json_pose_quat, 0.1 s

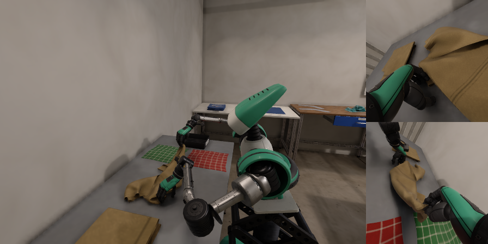R 507 -290 152, 11 13 -98, 63 75 17, 0, tips 15 51 120, 23 60 126, 5 53 123, -12 51 122, -28 53 109. L 512 101 16, 2 0 -100, -84 -54 -1, 46, tips 15 -16 124, 21 -77 125, 4 -77 125, -12 -78 122, -27 -80 109. Base. Camera 252 884 681, 20 -94 -29, -98 -20 -1
{"right": {"position": [0.507, -0.290, 0.152], "rotation": [0.030, 0.341, 0.936, 0.081], "gripper": 0.000, "thumb": [0.015, 0.051, 0.120], "index": [0.023, 0.060, 0.126], "middle": [0.005, 0.053, 0.123], "ring": [-0.012, 0.051, 0.122], "little": [-0.028, 0.053, 0.109]}, "left": {"position": [0.512, 0.101, 0.016], "rotation": [0.005, -0.877, 0.481, -0.006], "gripper": 0.046, "thumb": [0.015, -0.016, 0.124], "index": [0.021, -0.077, 0.125], "middle": [0.004, -0.077, 0.125], "ring": [-0.012, -0.078, 0.122], "little": [-0.027, -0.080, 0.109]}, "base": [0.000, 0.000, 0.000]}

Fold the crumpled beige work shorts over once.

{"right": {"position": [0.508, -0.289, 0.151], "rotation": [0.029, 0.341, 0.936, 0.081], "thumb": [0.019, 0.070, 0.109], "index": [0.020, 0.040, 0.118], "middle": [0.005, 0.048, 0.121], "ring": [-0.012, 0.052, 0.122], "little": [-0.028, 0.054, 0.109]}, "left": {"position": [0.513, 0.101, 0.017], "rotation": [0.002, -0.877, 0.481, -0.002], "index": [0.021, -0.077, 0.126], "ring": [-0.012, -0.079, 0.122]}}
